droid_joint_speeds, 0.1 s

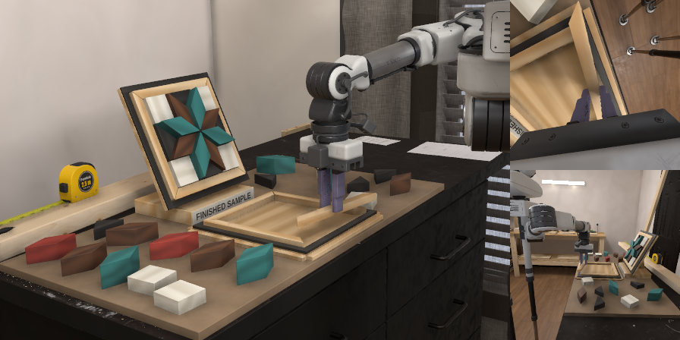R joints 69 105 -86 143 -78 80 -7, 531 19 73, 0 0 -100, -99 17 0, 18. Torso joints 687. Base. Camera -95 1076 460, 58 -77 -25, -80 -59 -4

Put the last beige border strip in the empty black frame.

[-0.13, -0.03, -0.04, 0.06, -0.08, 0.00, -0.28, 0.91, 0.000, 0.000, 0.000, 0.00]
